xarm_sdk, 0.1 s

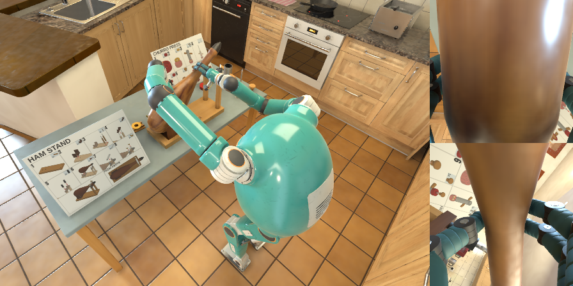R 632 -135 1086, 99 -4 -17, 16 57 81, 35, tips 0 -22 145, 12 31 146, -12 27 146. L 627 68 977, 1 -25 -97, 100 2 0, 103, tips 0 61 146, 12 -59 147, -12 -59 147. Base. Camera -221 615 1788, 46 -48 -75, -69 -72 5
right.set_servo_cartesian([632.4, -135.5, 1086.1, 101.6, 34.3, 94.4])
right.set_gripper_position(233)
right.move_thumb(0.0, -22.5, 145.0)
right.move_index(11.5, 30.9, 146.4)
right.move_middle(-11.5, 27.4, 146.2)
left.set_servo_cartesian([627.0, 68.2, 976.9, 179.9, 14.6, 91.3])
left.set_gripper_position(694)
left.move_thumb(0.0, 60.8, 145.9)
left.move_index(11.5, -59.3, 146.9)
left.move_middle(-11.5, -59.3, 147.4)
base.move(0.0, 0.0, 0.0)

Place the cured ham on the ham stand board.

right.set_servo_cartesian([631.1, -149.3, 1072.8, 100.9, 30.6, 94.0])
right.set_gripper_position(133)
right.move_thumb(0.0, 1.7, 134.9)
right.move_index(11.5, 12.3, 141.5)
right.move_middle(-11.5, 11.6, 141.4)
left.set_servo_cartesian([627.1, 67.3, 973.3, 180.2, 10.5, 91.3])
left.set_gripper_position(593)
left.move_thumb(0.0, 35.1, 146.4)
left.move_index(11.5, -37.6, 147.8)
left.move_middle(-11.5, -38.6, 148.3)
base.move(-0.2, 0.0, 0.0)
